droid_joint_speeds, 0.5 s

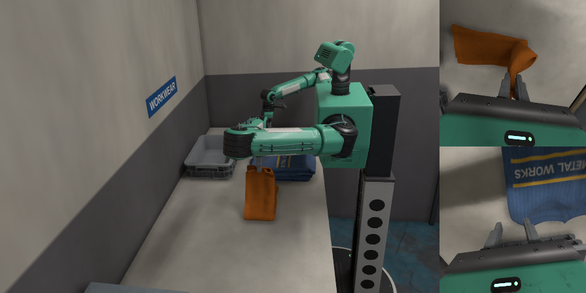R joints 90 90 -98 129 -95 84 -141, 390 -434 190, 0 0 -100, 0 100 0, 45. L joints 102 30 -103 129 95 -87 98, 395 102 227, 0 16 -99, -1 99 16, 11. Torso joints 681. Base. Camera 229 1495 1016, 21 -88 -43, -98 -20 -9

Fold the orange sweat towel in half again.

[0.00, 0.00, 0.00, 0.00, 0.00, 0.00, 0.00, 0.59, -0.10, -0.45, -0.06, -0.28, -0.02, -0.01, 0.17, 0.95, 0.001, 0.000, 0.000, 0.000]
